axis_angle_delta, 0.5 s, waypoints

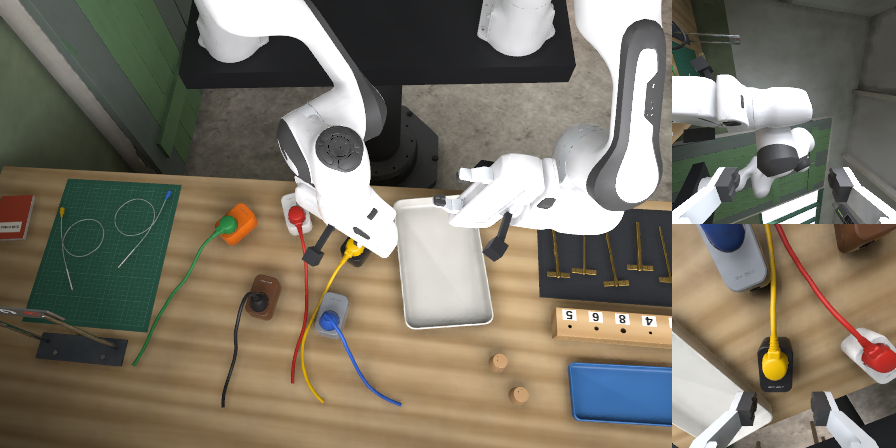R 671 -32 114, 5 -4 -100, -55 -84 0, 46. L 663 148 278, 1 -95 33, -1 33 95, 76. Camera 1069 50 1083, -39 -10 -92, -4 100 -9

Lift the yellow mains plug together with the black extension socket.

right position: 0.6 1.4 -1.3; rotation: -0.01 -0.71 -0.70 0.7
left position: 1.9 0.8 -0.5; rotation: -1.00 0.00 -0.02 11.1
